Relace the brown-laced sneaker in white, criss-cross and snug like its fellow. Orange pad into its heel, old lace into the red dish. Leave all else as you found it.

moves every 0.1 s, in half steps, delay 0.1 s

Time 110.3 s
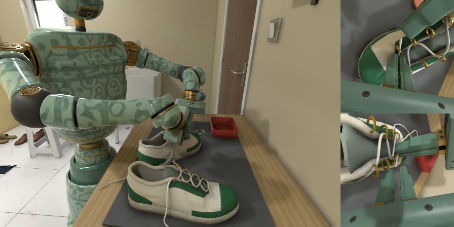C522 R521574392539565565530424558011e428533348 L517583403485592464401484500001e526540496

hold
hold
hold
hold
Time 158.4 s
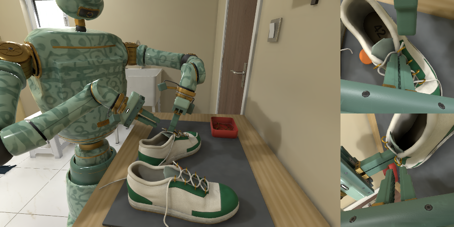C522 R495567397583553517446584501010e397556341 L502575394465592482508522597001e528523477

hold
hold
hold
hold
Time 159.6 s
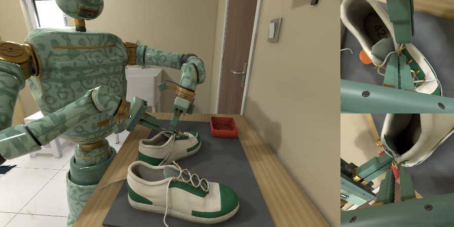C522 R496568397583551521446584506010e396557341 L502575394465592482508522597001e528523477

R513504502
R510504503
hold
hold
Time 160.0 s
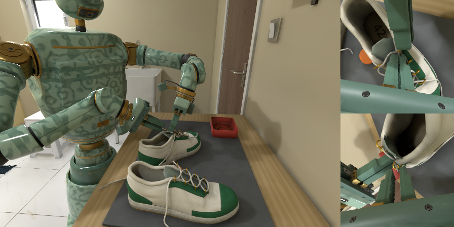C522 R499569397583551523447584507010e397557341 L502575394465592482508522597001e528523477

R499500502
R499500502500500500490
hold
hold
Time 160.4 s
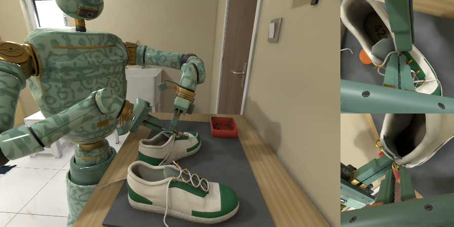C522 R499569397583551523447584507002e397557341 L502575394465592482508522597001e528523477

hold
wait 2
L499500502500500500510
L499500502500500500506
R496496500 L499500502
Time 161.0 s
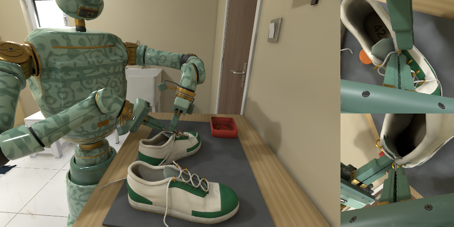C522 R499569397583551523447584507002e397557341 L502575394465592482508522597010e528523477

R487492500
R480490499500494504500 L502498496
R481488497503484508500 L509494491
R485488494504476513500 L513486493
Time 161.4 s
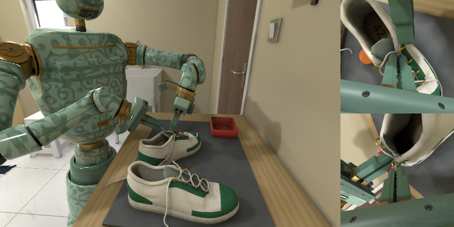C522 R497568397582552524446584506002e396556340 L502575394465592482508522597005e528523477

R488488494505470516500 L513476500
R486484493507468517500 L515466506500494500504
R487484491507468517500 L513462509504484500500
R490486493505476512500 L512470511509474500513
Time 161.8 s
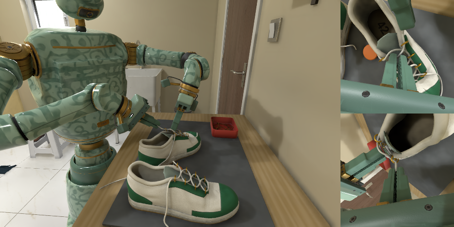C522 R494565395569559543436577496002e396542332 L506570394465592481505522597007e529519477

R495492497504486506500 L513482514512462499500
L512496515513456500517
L512504515513452500500
L512510515515452501517
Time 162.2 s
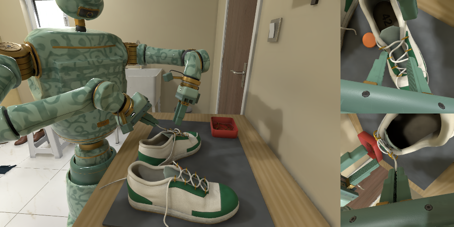C522 R493564395562561550434574492002e396540332 L509567396471594481478513597037e529518481

L512514515515450501500
L510516516516450499516
L509518514514450498500
L506522510512460499504
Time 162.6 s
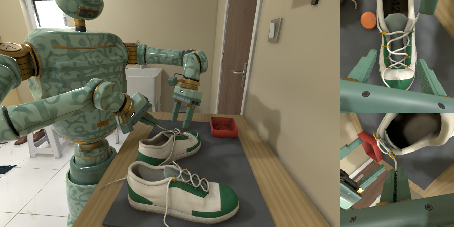C522 R493564395562561550434574492002e396540332 L511570400478596481445504584070e530519483

L501526503507474499500
L496532498504488500500
L492542494502496501500
L492538494500498500472
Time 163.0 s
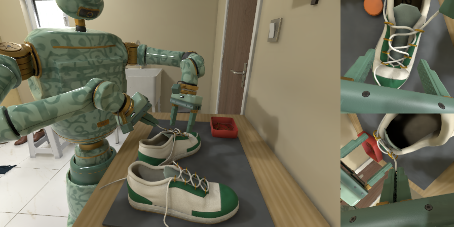C522 R493564395562561550434574492002e396540332 L511577400481597483432500573074e529522482

hold
L497502501
hold
hold
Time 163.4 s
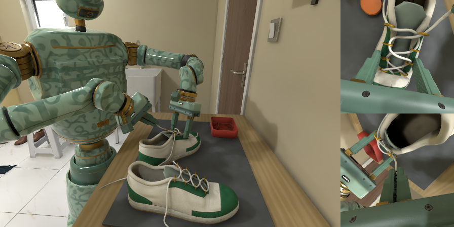C522 R493564395562561550434574492002e396540332 L511580399481597482432500573053e529524482

hold
hold
R484482487500498500500 L497500501500502500493
R471466474502496501500 L497500501500502500504
R463458467502494501500
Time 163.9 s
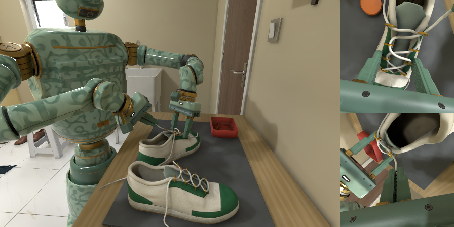C522 R491562393562561550434574492002e393537330 L510580399481597482432500573052e529524482

R465458468501494503500
R466458469501494503500
R466458469
R465460468502496501500
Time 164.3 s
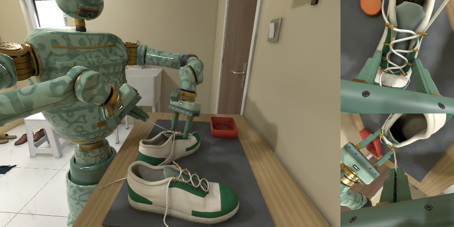C522 R484553386559561553433573490002e385531327 L510580399481597482432500573052e529524482

R463460467504494502500
R465458468503494504500
R465458468501494503500
R465460468501494503500
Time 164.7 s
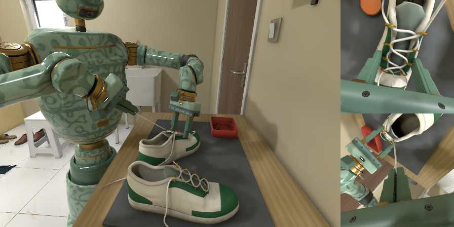C522 R477545379556561556432573489002e378527325 L510580399481597482432500573052e529524482

R465460468502494501500
R466458469504494502500
R466458469
R466460467501496503500
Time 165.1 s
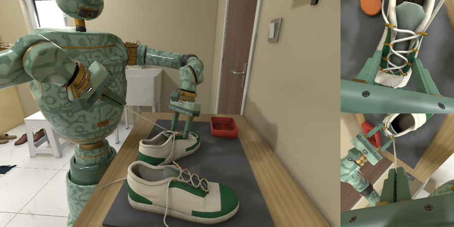C522 R470537372553561559432572487002e371523325 L510580399481597482432500573052e529524482

R466460467501494503500
R465458468502494501500
R466460469502494501500
R465460468502494501500
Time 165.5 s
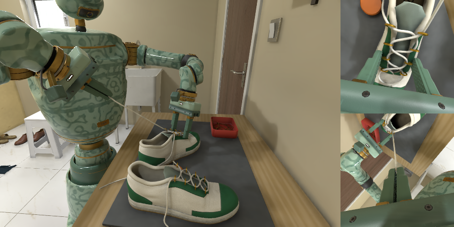C522 R463528365551561561432572486002e366519325 L510580399481597482432500573052e529524482

R468462470503496504500
R479474480
R492490494500498500500
hold
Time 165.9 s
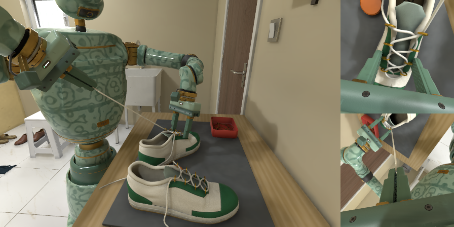C522 R457522360548561563431571485002e363517325 L510580399481597482432500573052e529524482

hold
hold
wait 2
R495494497
R490488493
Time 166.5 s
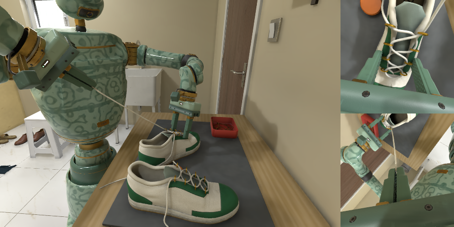C522 R458522360548561563431571484002e363517325 L510580399481597482432500573052e529524482

R487484491
R485486490
R487486491
R488486492
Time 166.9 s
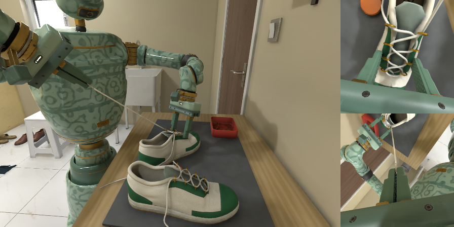C522 R455520358548561563431571484002e362516325 L510580399481597482432500573052e529524482

R491490495
hold
hold
hold
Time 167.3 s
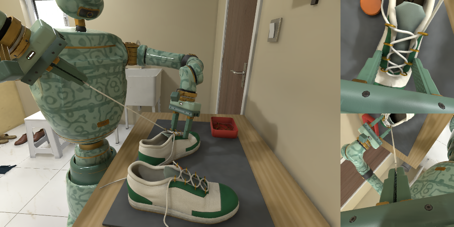C522 R454518357548561563431571484002e361515325 L510580399481597482432500573052e529524482

R493492496
R487486491
R484482487
R484482487
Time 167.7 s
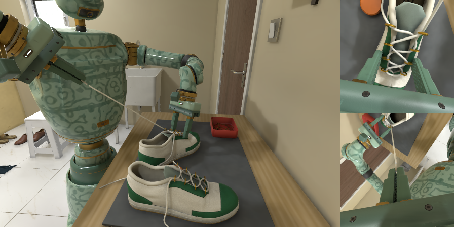C522 R452517356548561563431571484002e360514326 L510580399481597482432500573052e529524482

hold
R495494497
hold
hold
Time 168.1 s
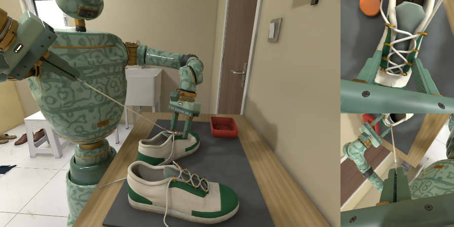C522 R451515355548561563431571484002e359514326 L510580399481597482432500573052e529524482

hold
hold
hold
hold
